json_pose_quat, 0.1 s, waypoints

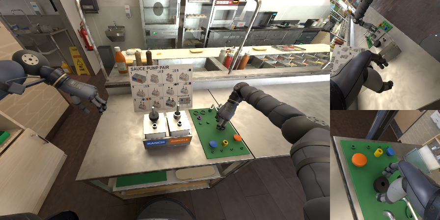R 557 -318 34, 0 0 -100, -76 65 0, 58, tips 15 10 125, 23 83 126, 7 83 126, -10 40 66, -21 39 59. L 441 322 232, -1 0 -100, -10 100 0, 44, tips 15 -17 124, 23 -76 126, 6 -77 125, -10 -40 66, -21 -39 59. Base. Camera 132 5 562, 71 4 -71, 6 -100 0
{"right": {"position": [0.557, -0.318, 0.034], "rotation": [0.000, -0.421, 0.907, 0.001], "gripper": 0.058, "thumb": [0.015, 0.010, 0.125], "index": [0.023, 0.083, 0.126], "middle": [0.007, 0.083, 0.126], "ring": [-0.010, 0.040, 0.066], "little": [-0.021, 0.039, 0.059]}, "left": {"position": [0.441, 0.322, 0.232], "rotation": [0.005, 0.048, -0.999, -0.001], "gripper": 0.044, "thumb": [0.015, -0.017, 0.124], "index": [0.023, -0.076, 0.126], "middle": [0.006, -0.077, 0.125], "ring": [-0.010, -0.040, 0.066], "little": [-0.021, -0.039, 0.059]}, "base": [0.000, 0.000, 0.000]}

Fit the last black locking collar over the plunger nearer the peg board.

{"right": {"position": [0.557, -0.318, 0.026], "rotation": [-0.001, -0.418, 0.909, -0.002], "index": [0.024, 0.083, 0.126], "middle": [0.007, 0.084, 0.126]}, "left": {"position": [0.441, 0.321, 0.232], "rotation": [0.006, 0.046, -0.999, -0.003], "gripper": 0.045, "ring": [-0.010, -0.040, 0.065]}}
